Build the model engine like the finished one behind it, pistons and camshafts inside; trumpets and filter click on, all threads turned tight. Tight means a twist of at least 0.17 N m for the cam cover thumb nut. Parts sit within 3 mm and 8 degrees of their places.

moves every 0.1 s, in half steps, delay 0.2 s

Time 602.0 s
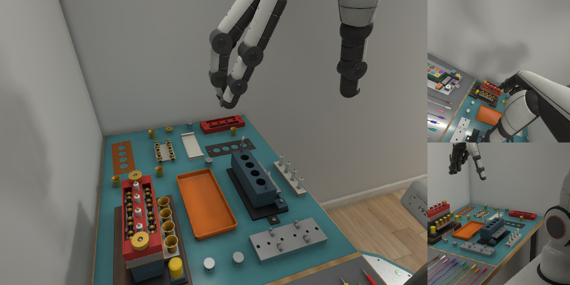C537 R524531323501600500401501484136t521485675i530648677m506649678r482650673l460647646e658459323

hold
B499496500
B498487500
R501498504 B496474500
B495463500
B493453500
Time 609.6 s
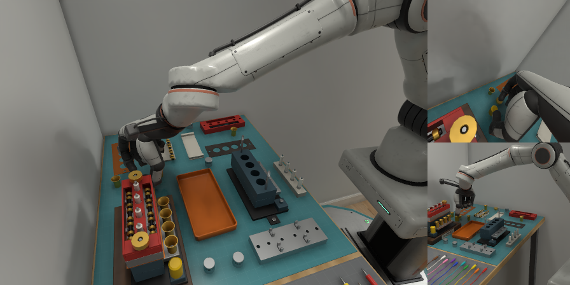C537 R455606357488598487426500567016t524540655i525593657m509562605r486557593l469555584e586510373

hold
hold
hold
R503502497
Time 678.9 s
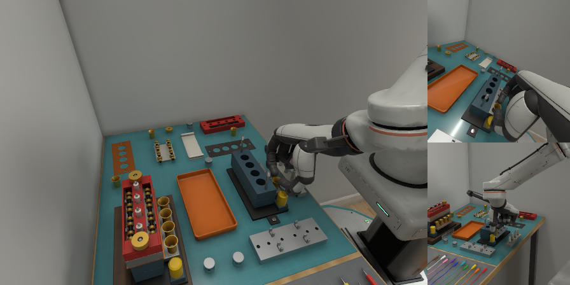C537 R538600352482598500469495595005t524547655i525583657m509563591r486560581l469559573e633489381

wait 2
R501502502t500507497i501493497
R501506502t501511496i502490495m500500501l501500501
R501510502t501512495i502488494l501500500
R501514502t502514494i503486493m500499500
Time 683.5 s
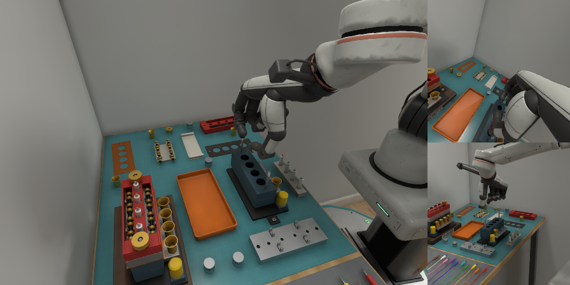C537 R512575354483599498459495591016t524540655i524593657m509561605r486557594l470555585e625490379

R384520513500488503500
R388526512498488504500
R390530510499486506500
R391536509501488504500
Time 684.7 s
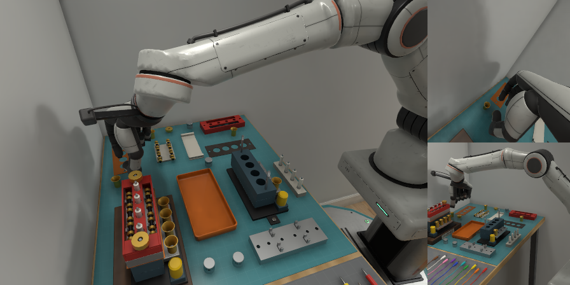C537 R443599360485599494439495579016t524540655i524593657m509562605r486557594l470555585e575523369

R488524502
R497508500
hold
hold
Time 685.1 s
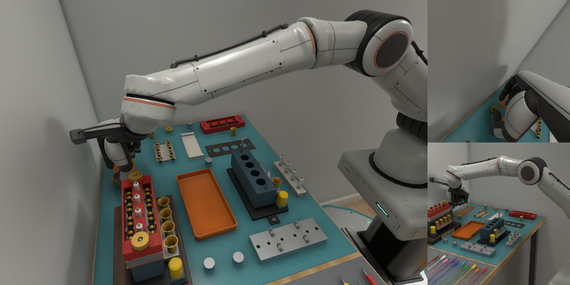C537 R438606361484599493438495578016t524540655i524593657m509561605r486557594l470555585e572527369

R504516502
R505530503
R504524502
hold
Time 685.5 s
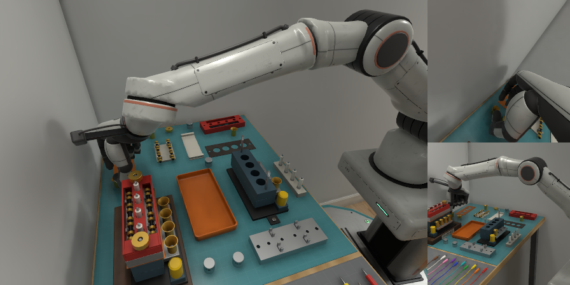C537 R439608360484598493438495578016t524540655i524593657m509561605r486557594l470555585e572527369

hold
hold
hold
hold
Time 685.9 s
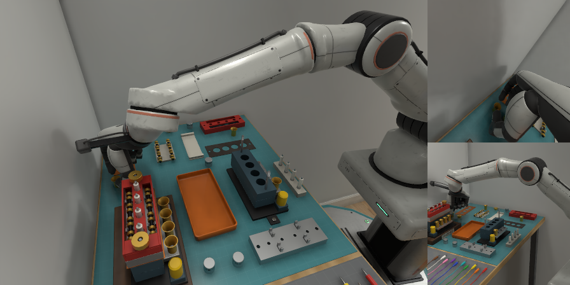C537 R439610360484598493438495578016t524540655i524593657m509561605r486557594l470555585e572527369

Rt500505500i500495500
hold
Ri501495500
Ri501495500
Rt500501500i500495500
Rt500502500i500495500
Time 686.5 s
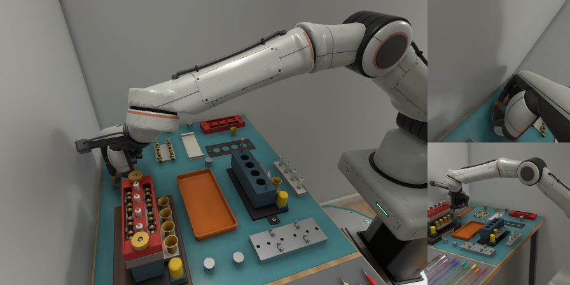C537 R439610360484598493438495578008t524545655i525587657m509561605r486557594l470555585e572527369

Rt500503500i500495500
Rt500504500i500499500
Rt500499500i500499500
Rt501502498i501496498m500500499r500500499l500500499
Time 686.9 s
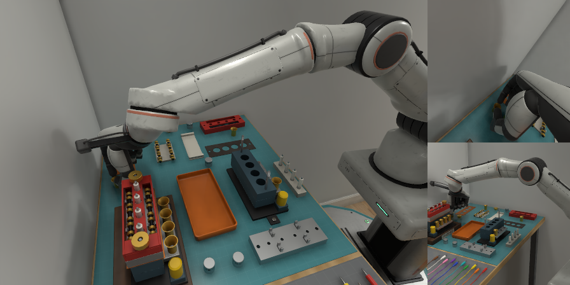C537 R439610360484598493438495578004t524548655i525584657m509562605r486557594l470555585e572527369

Rt501502498i501495497m500500496r500501497l500501497
Rt501505498i501495498m500500495r500500496l501500496
R507486502i501495498m500500495r500500496l501501496
R518462503501502502500m500500495r500500496l501501496
R539434507501504502500m500500496r500500496l500501497
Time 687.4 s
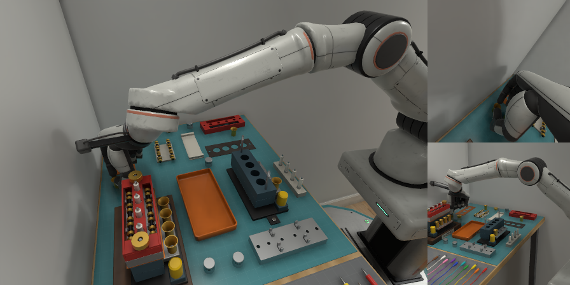C537 R439610360484598493438495578004t525547655i526582657m509562601r486557590l470556581e572526369

R564418509500506500500t500505498m500500496r500501496l500501497
R585416513499508498500m500500496r500501496l500501497
R594420514500508497500t500506498i501494497m500500496r500501496l500501497
R597426514500510497500m500501496l500501497
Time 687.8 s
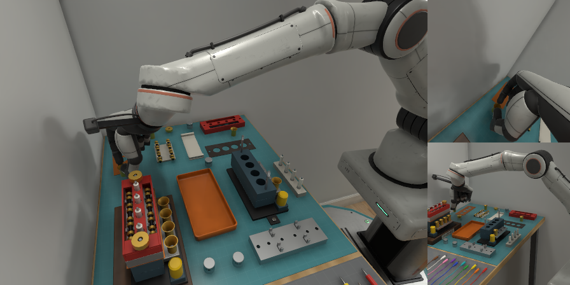C537 R449596362482598494441494581004t525547655i526582657m509562595r486557585l470557577e584512371

R602428514500512497500t501508497i501493496r499501497
R606432516500512497500i501492496m500502498r499502498l500501498
R608438515500512497500t501509496i502491496
R612444517502514496500i502491496m500501499r500502499
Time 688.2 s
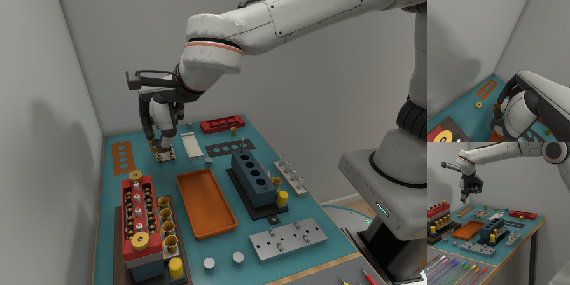C537 R471580365481598495448494585004t524547655i526582657m509563590r486558581l469559573e604498375

R615450517502514496500r500502499
R618460517499512496500
R619474519499512496500
R618500517501512494500
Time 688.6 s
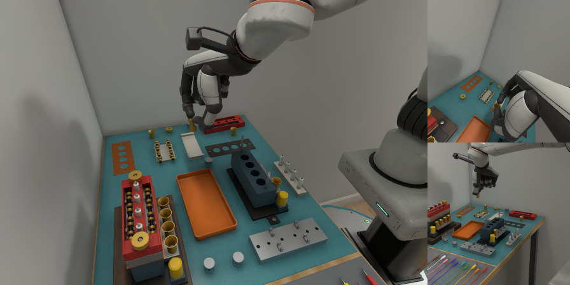C537 R495568368480598497456493590005t524547655i526582657m509564589r486561580l469559572e625490381

R614528516502512496500
R597556514502510496500
R577584512499510496500
R552596509499508496500
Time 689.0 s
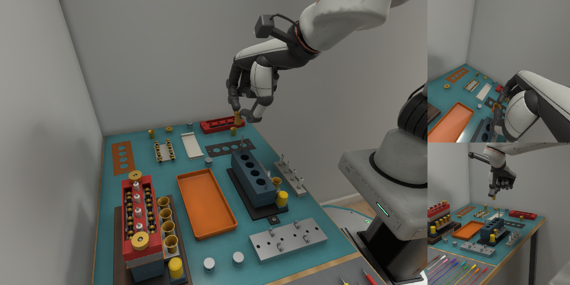C537 R520570372480598499464494593005t524547655i526582657m509564589r486561580l469559572e642488388

R529592504500506497500t501508497i501492496
R515578503500504497500t501509496
R507564502i502491495
R504542502i502491495
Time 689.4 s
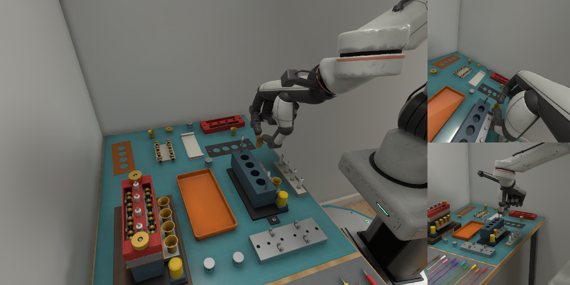C537 R530590373481598500469494595005t525547655i526582657m509564589r486561580l469559572e640488387

R503518500
R501502502
Rt500506497i500493496
R501498502t500504498i500495497
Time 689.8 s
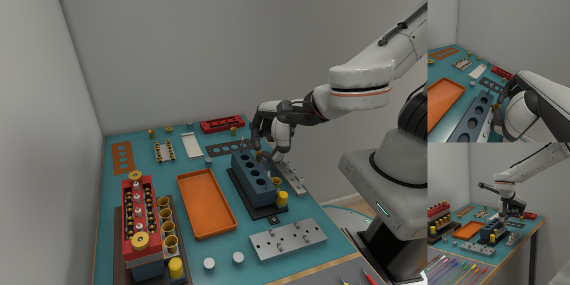C537 R531598373482598500469494595005t525547655i526582657m509564589r486561580l469559572e638488386

R501498502502500499500m500500501
R500500500502500496500i501496498r500500501l501500501
R498502501502500496500m500499501
R498506501
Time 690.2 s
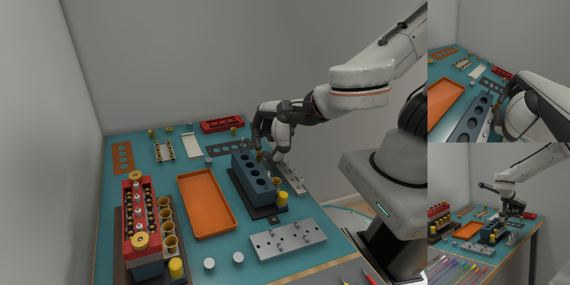C537 R531598373483598501469494595005t524547655i526582657m509564590r486561580l469559572e637488386

R501508502
R501510502
R501510502
R501510502
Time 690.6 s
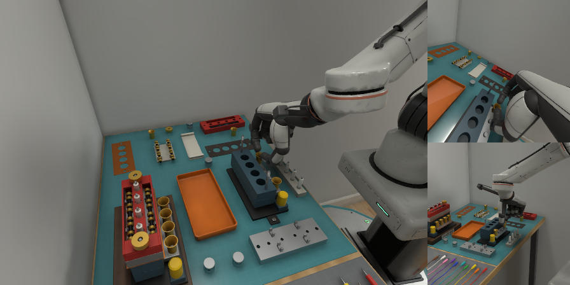C537 R531599373484599501469494595005t524547655i526582657m509563591r486561581l469559573e636488385

hold
R501498502i501495498m500500501l500499501
Rt501505499m500501500l500499500
Rm500501499r499500499l500500499
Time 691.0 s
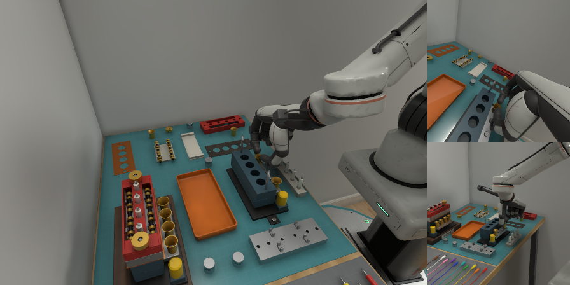C537 R531601373484599501469494595005t524547655i526582657m509563591r486561581l469559573e636488385

Rt500505498
Rm500500499
hold
R501500502t501506498i501494497
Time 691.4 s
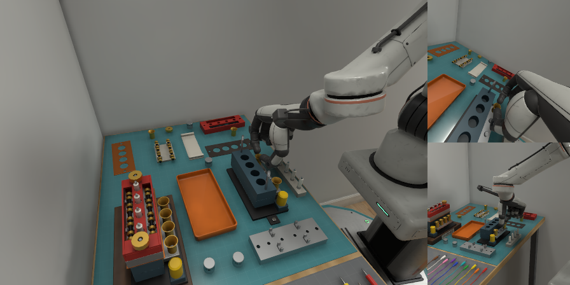C537 R531600373484599501469494595005t525547655i526582657m509564590r485561580l469559573e636488385

R501506502t501509496i501491495
R501510502
R501514502t501510496i502490495
R501518502t501512495i502488494r500501499
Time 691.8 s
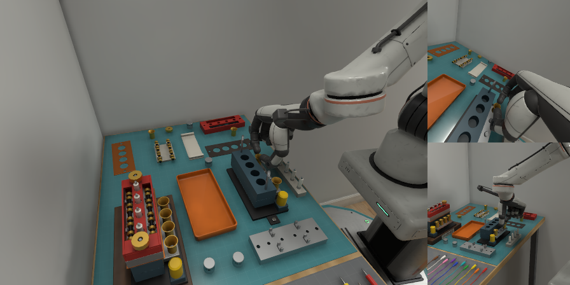C537 R531601373484599501469494595005t525547655i525583657m509564590r485561580l469559573e635488385

R501522502t501514495i503486494
R503526500t501516494i503484493
R501530502t501517493i503483491
R500534500t501519492i503481490
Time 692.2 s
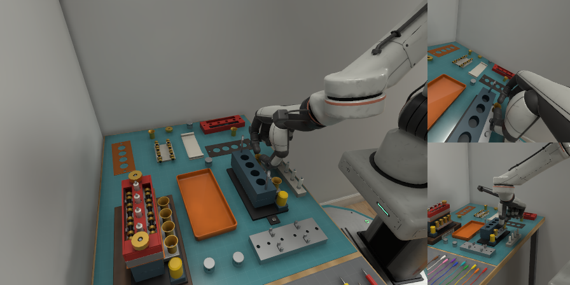C537 R531601373483599501469494595005t525547654i526583656m509564590r486561579l469559572e635488385

R500500500500500500500t502519493i504481491
R500498500500500497500m500500499
hold
hold
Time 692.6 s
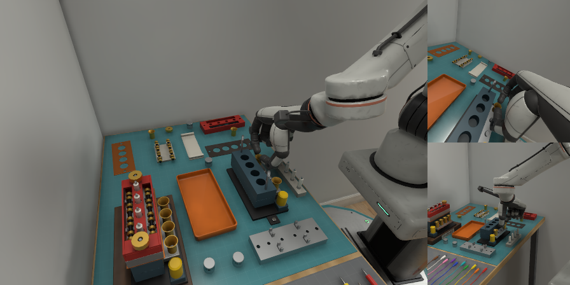C537 R531601373483599501469494595005t526547654i528583657m509564590r486561579l469559572e636489385

hold
hold
R497498500
R497496500
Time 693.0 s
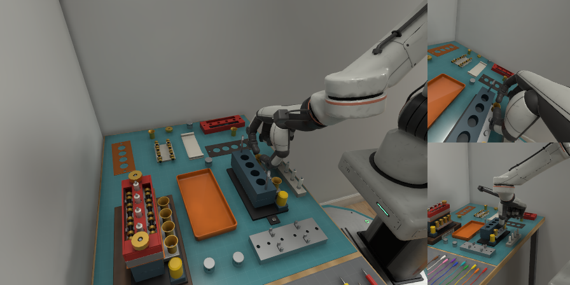C537 R531601373484599501469494595004t526548655i531583657m509564589r486561579l469559572e636488385

R497496500
Rt502519490i499481488
hold
hold
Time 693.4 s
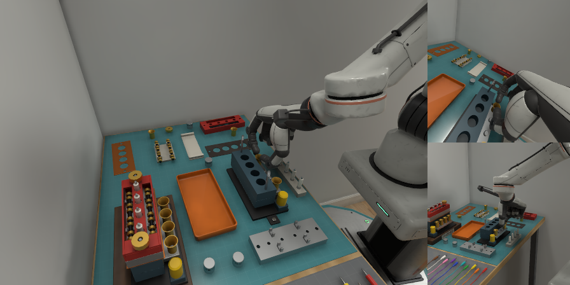C537 R531601374484599501469494595004t526548655i531582658m509564589r486561579l469559572e636488385

R498500501500500500500
R497498500
hold
Rt502520491i491483488
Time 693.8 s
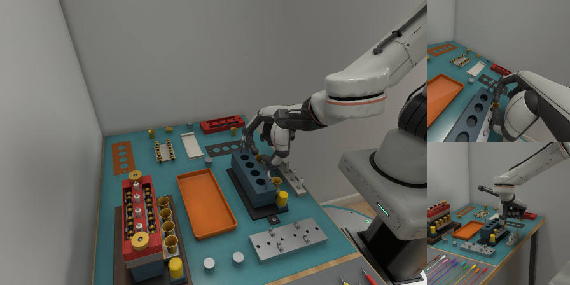C537 R532601374484599501471494596003t528547655i539579657m509564589r486561579l469559572e636488385

R501500502500500500500
R507500505
Rt504519491i504481489
hold
